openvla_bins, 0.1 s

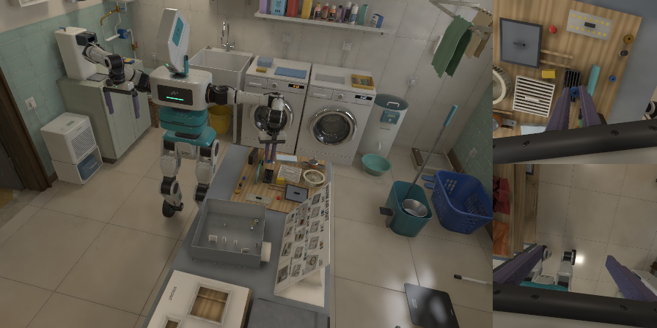R -605 -251 1512, -7 79 61, -98 -18 12, 128. L 118 -21 1597, -7 79 61, -99 2 -15, 18. Base. Camera 1105, 7 -79 -61

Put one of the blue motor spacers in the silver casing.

128 128 128 128 128 128 255 128 128 128 128 128 128 0 147 128 128
